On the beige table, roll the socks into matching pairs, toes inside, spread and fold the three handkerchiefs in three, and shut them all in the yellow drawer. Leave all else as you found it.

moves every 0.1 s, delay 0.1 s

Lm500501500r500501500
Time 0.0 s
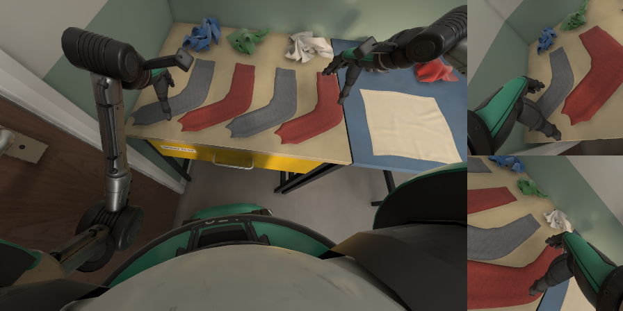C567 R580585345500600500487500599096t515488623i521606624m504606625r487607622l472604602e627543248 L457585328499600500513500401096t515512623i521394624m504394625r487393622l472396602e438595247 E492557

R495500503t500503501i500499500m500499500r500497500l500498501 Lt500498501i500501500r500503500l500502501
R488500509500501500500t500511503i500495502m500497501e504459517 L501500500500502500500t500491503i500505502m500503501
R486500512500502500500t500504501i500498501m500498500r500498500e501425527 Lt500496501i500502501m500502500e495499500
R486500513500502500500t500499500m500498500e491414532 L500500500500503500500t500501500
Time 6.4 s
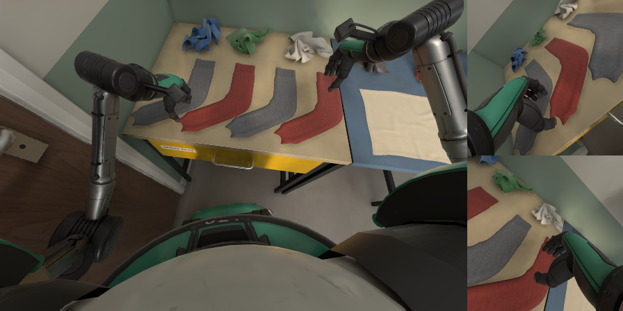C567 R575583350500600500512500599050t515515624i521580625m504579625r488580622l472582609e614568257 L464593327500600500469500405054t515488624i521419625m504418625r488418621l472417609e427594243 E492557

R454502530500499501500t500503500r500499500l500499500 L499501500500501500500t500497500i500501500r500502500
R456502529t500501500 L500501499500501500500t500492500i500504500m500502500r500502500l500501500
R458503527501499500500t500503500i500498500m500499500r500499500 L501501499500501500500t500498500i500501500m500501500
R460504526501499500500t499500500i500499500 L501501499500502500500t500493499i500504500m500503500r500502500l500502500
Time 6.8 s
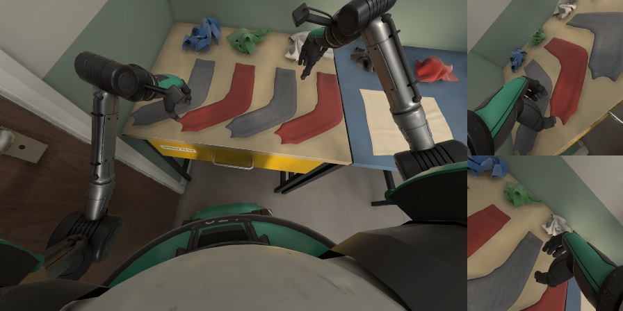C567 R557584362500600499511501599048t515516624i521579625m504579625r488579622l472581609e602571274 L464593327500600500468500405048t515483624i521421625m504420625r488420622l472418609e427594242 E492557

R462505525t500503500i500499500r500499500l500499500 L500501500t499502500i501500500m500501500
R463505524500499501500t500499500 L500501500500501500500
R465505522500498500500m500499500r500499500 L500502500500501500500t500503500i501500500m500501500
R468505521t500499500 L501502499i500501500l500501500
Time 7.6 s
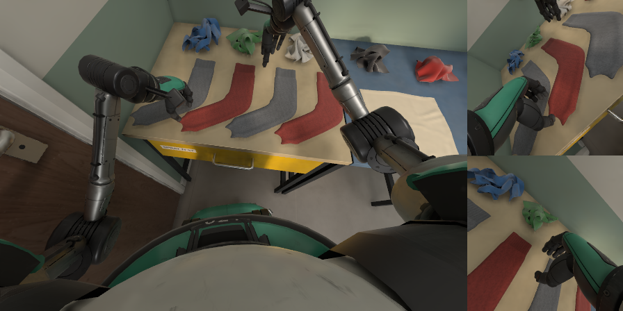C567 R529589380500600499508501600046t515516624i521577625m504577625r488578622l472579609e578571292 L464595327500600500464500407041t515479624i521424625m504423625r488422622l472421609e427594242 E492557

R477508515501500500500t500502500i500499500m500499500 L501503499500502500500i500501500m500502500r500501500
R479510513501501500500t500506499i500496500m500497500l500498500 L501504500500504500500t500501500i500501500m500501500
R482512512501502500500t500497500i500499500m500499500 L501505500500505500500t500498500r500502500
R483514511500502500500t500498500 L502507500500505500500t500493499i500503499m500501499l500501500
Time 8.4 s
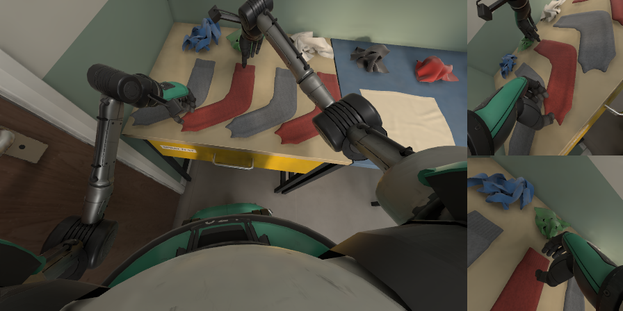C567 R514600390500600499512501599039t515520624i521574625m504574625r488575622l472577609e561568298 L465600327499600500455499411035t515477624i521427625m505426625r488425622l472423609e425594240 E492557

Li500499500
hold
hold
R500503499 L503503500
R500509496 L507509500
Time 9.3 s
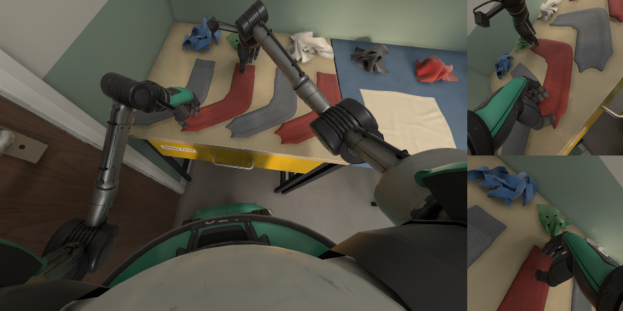C567 R513604389500600500512500599039t515520624i521574625m504574625r488575622l472577609e561570296 L468604327499600499454499411039t515480625i521426625m505426625r488425622l472423609e426595238 E492557

R500505500 L500505500
R500504500 L500504500
R500503500 L500503500
L500503499
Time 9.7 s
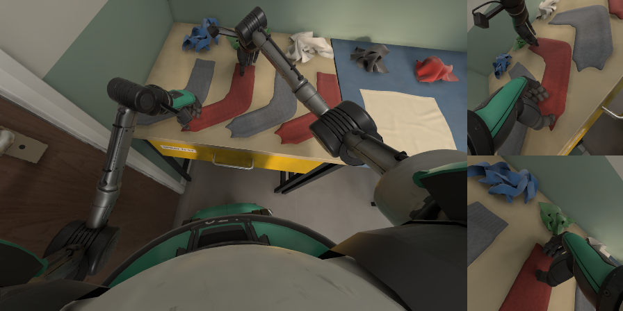C567 R513607389500600500512500599039t515520624i521574625m504574625r488575622l472577609e561571296 L468607327500600500454499411039t515480625i521426625m505426625r488425622l472423609e426595237 E492557

R500501500 Lm499499500
Lt500500499
hold
R500500500 Lm500499501
Lt501501500
hold
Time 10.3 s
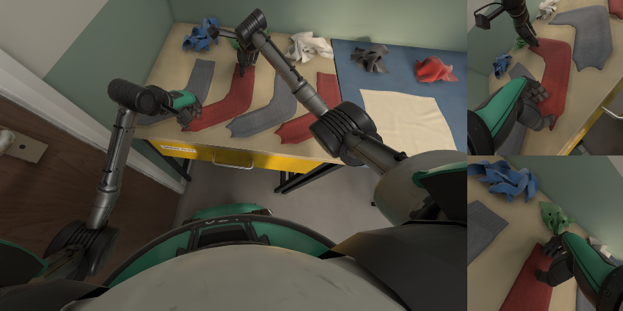C567 R513608388500600500512500599039t515520624i521574625m504574625r488575622l472577609e561571296 L468607327500600500454500411039t515480624i521426625m504426625r488425622l472423609e426595237 E492557

hold
Li500499501
hold
Lt500500501
Li500499500
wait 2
Li500499500
hold
R500501500 Lm500498501
R500502500 Lt500501500
R500504500
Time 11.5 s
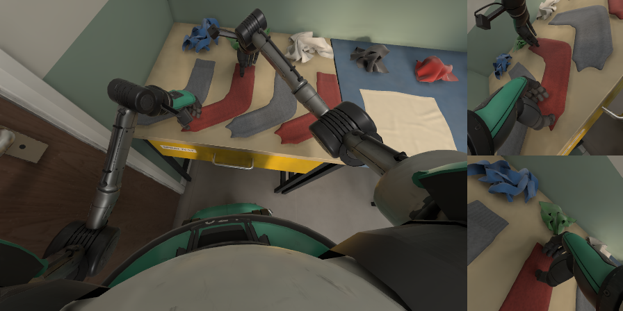C567 R513608388500600500512500599039t515520624i521574625m504574625r488575622l472577609e561571296 L468607327500600500454500411039t515480625i521426626m504426625r488425622l472423609e426595237 E492557

Li500499500m500498500
Ri501500500
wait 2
Rt500500501m499501501
Rr500497500l500497500 Lt500499500m500499500r500503500l500503500
Rt501509499i500495500m500498500r500494500l500493500 Lt500493499i500504500m500501500r500506500l500506500
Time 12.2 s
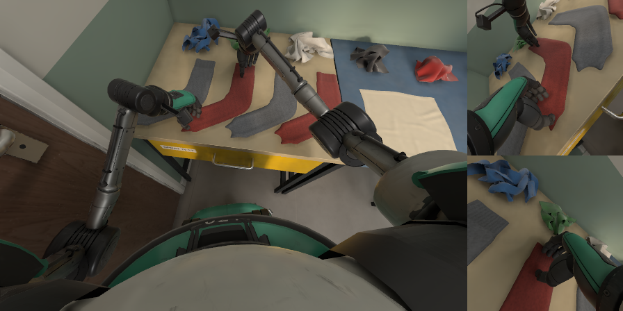C567 R513608389500600500512500599039t515520624i521574625m504574625r488575622l472577609e561571296 L468607327500600500454500411039t515480625i521426625m504426625r488425622l472423609e426595237 E492557

Rt501518496i499490499m500495499r500494500 Lt501486497i500507499m500503499
Rt502520495i499489498m500494498r500495500l501495500 Lt501483496i500509498m500505499
Rt501515496i500491498m500494499r500496500l501496500 Lt502482495i500511498m500506499r500503500l500503500
Rt500505499m500495500r500495500l500496500 Lt501489497m500505500l500503500
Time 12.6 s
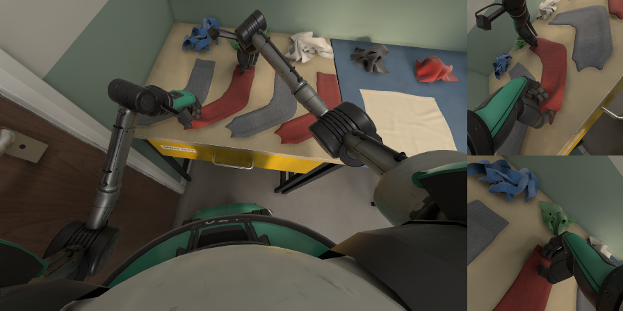C567 R513608389500600500512500599018t516535622i521566624m504570624r488569622l472570609e561571295 L468607327500600500454500411023t516468622i521431625m504428624r488431622l472428609e426595237 E492557

Rt500500501i500498500l500496500 Lt501490497i500508498m500505499r500504500l500504500
Rt500498502r500496500l500496500 Lt500495499i500506499m500504500r500504500l500504500
Rt500501500i500498500m500498500 Lm500503500r500504500l500504500
Rt500501500m500498500r500497500l500497500 Lt500499501r500504500l500504500
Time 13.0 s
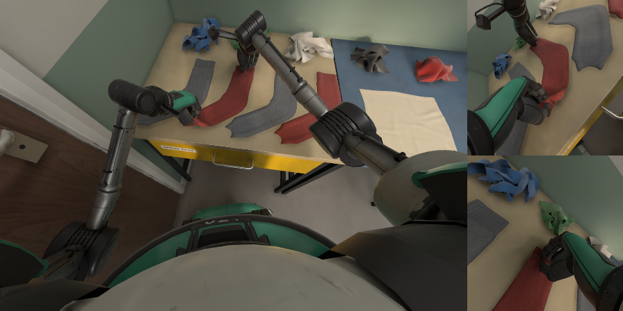C567 R513608388500600500512500599009t516539621i521561624m504565624r488563622l472565609e561571295 L468607327500600500454500411003t517455619i521439623m504435623r488435622l472433609e426595237 E492557

Rt500505499i500496500m500497500 Lt500495499i500506499m500503500
Rt500508498i500495499m500497500r500498500l500498500 Lm500503500r500503500l500503500
Rt501513495i499492498m500495499r500498500l500498500 Lt501490496i499509498m500505500
Rt501514494i499491497m500494499r500497500l500497500 Lm500505499r500503500l500503500
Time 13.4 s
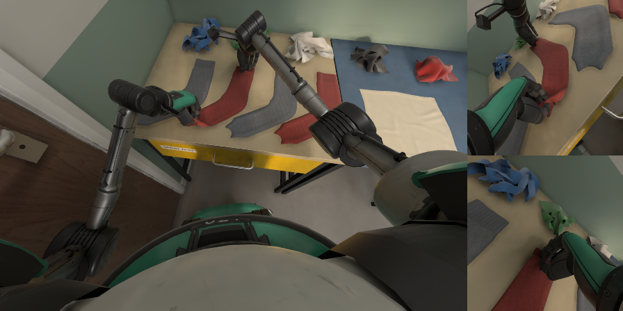C567 R513608388500600500512500599002t516542621i521558624m504561624r488561622l472562609e561571295 L468607327500600500454500411001t517455620i521440624m504438624r488439622l472437609e426595237 E492557

Rt502517492i499488496m500494499l500497500 Lt501484492i499513496m500506498
Rr500497500 Lt502483492m500506498r500503500l500503500
Rt503520490i500485495m501495498l500498500 Lt502480490i500515494m500506498
Rm501494498r499497500l500497500 Lt502479489i500516494m501506498
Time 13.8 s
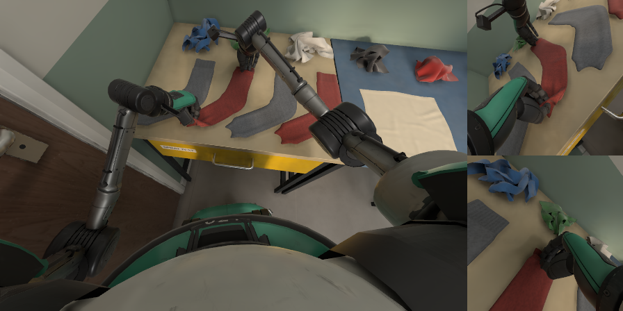C567 R513608388500600500512500599000t516545620i520558624m504557623r488557622l472559609e561571296 L468607327500600500454500411000t517455620i520441624m504441623r488442622l472440609e426596237 E492557

Rt503521489i500484494 Lt502478489i499517494m501507498r500502500l500502500
Rt503519490i499483493m500494498r500497500l500498500
Rt502519490m500493498l500498500 Li499518493m500507497r500502500
Lt502477488i499519493m500508497r500502500l500502500
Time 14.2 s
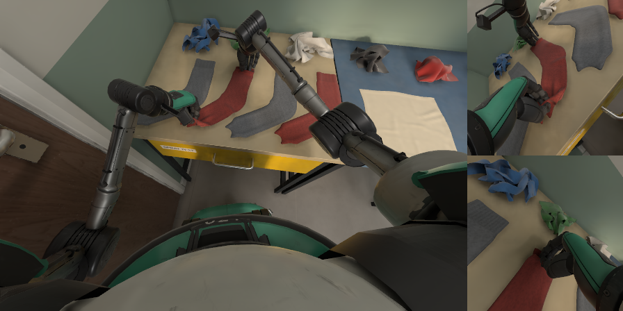C567 R513608389500600500512500599000t517548619i522557625m504556624r487554622l472556609e561571296 L468607327500600500454500411000t517454621i520440625m505442624r488444622l472442609e426596237 E492557

Rt502520489i498482492m500493497r500498500l500498500
hold
Ri499481492 Lt503476487i500520492m500508496r500501500l500501500
Rm501493497 Li501520492
